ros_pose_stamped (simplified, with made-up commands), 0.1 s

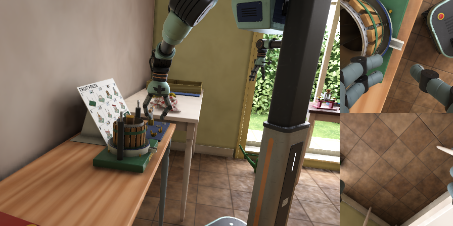R 425 -590 1066, 0 0 -100, 0 100 0, 126, tips 0 -75 146, 12 74 147, -12 74 147. L 230 418 954, 2 3 -100, -53 -85 -4, 33, tips 0 26 145, 12 -25 147, -12 -25 147. Base. Camera -575 1003 1228, 75 -61 -25, -62 -78 7
right_pose: {position: {x: 0.4246, y: -0.5904, z: 1.0664}, orientation: {x: 0.000, y: -1.000, z: -0.001, w: 0.001}}
right_gripper: {position: 0.1261}
right_thumb: {thumb_x: 0.0000, thumb_y: -0.0749, thumb_z: 0.1456}
right_index: {index_x: 0.0115, index_y: 0.0736, index_z: 0.1467}
right_middle: {middle_x: -0.0115, middle_y: 0.0736, middle_z: 0.1467}
left_pose: {position: {x: 0.2298, y: 0.4175, z: 0.9537}, orientation: {x: -0.961, y: 0.275, z: -0.007, w: 0.017}}
left_gripper: {position: 0.0333}
left_thumb: {thumb_x: 0.0000, thumb_y: 0.0257, thumb_z: 0.1451}
left_index: {index_x: 0.0115, index_y: -0.0247, index_z: 0.1468}
left_middle: {middle_x: -0.0115, middle_y: -0.0246, middle_z: 0.1468}
base: {forward: 0.0000, left: 0.0000, turn_left: 0.000}

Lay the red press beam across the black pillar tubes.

right_pose: {position: {x: 0.4248, y: -0.5906, z: 1.0664}, orientation: {x: 0.000, y: -1.000, z: -0.001, w: 0.001}}
left_pose: {position: {x: 0.1984, y: 0.4471, z: 0.9317}, orientation: {x: -0.961, y: 0.274, z: -0.008, w: 0.016}}
left_gripper: {position: 0.0335}
left_thumb: {thumb_x: 0.0000, thumb_y: 0.0260, thumb_z: 0.1451}
left_index: {index_x: 0.0115, index_y: -0.0255, index_z: 0.1468}
left_middle: {middle_x: -0.0115, middle_y: -0.0251, middle_z: 0.1467}
